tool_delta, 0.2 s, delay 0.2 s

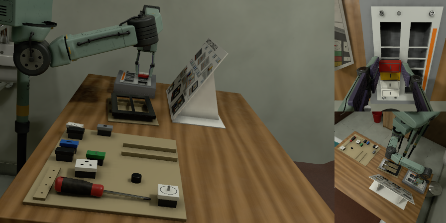R -49 372 1756, 1 100 0, -100 1 -3, 44. Base. Camera 454, 4 29 96, 99 -14 0

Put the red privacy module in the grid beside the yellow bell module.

R500500502500500500510 B500500500
